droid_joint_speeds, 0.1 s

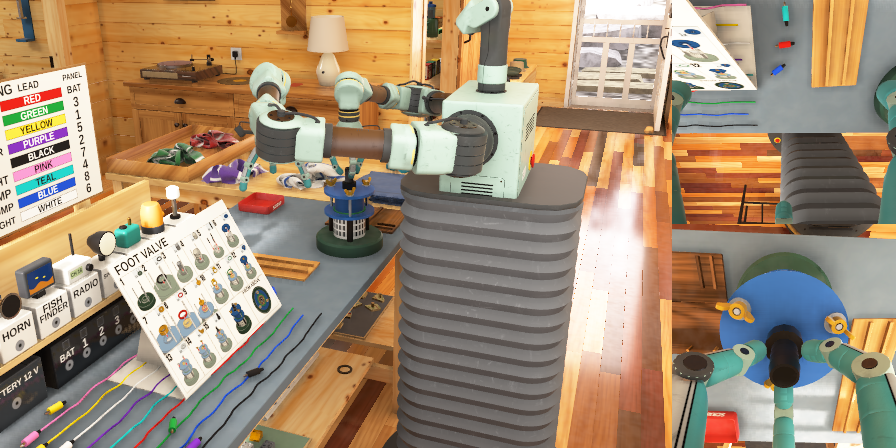R joints 78 45 -69 114 -142 133 138, 451 -216 1011, 0 0 -100, 48 88 0, 36, tips 0 -26 147, 23 13 147, -23 13 146. L joints 96 30 -80 95 -130 128 -41, 512 136 1083, 0 0 -100, 48 -88 0, 142, tips 0 88 144, 76 -44 143, -76 -44 143. Torso joints 400. Base. Camera -235 1593 1601, 35 -86 -36, -93 -37 -1

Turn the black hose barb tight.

[0.26, 0.06, -0.38, 0.01, 0.36, -0.44, -1.89, 0.75, 0.000, 0.000, 0.000, 0.000, 0.000, 0.000, 0.000, 0.000, 0.000, 0.00, 0.00, 0.00, 0.00, 0.00, 0.00, 0.00, 0.00, 0.000, 0.000, 0.000, 0.000, 0.000, 0.000, 0.000, 0.000, 0.000, 0.000, 0.000, 0.000, 0.00]
